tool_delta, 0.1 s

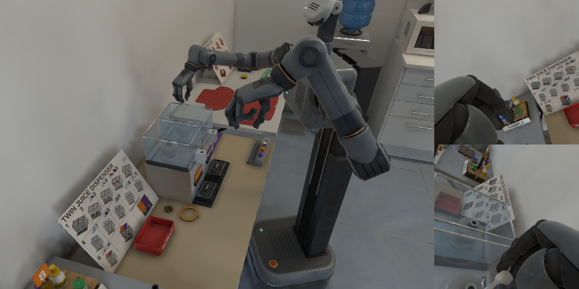R -153 723 1354, -3 100 -6, -70 -7 -71, 13, tips 17 31 123, 25 61 125, 6 60 124, -14 43 56. L 77 432 688, -9 100 0, 100 9 0, 34, tips 16 -21 123, 26 -72 125, 6 -72 124, -13 -40 67. Base. Camera 1115, 0 59 81, 100 -1 0

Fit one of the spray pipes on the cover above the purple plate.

R507514533499499503487t502518494i499490497m500492496r500500500 L501501500500500500501t500500500i500500499r500500499 B500500500
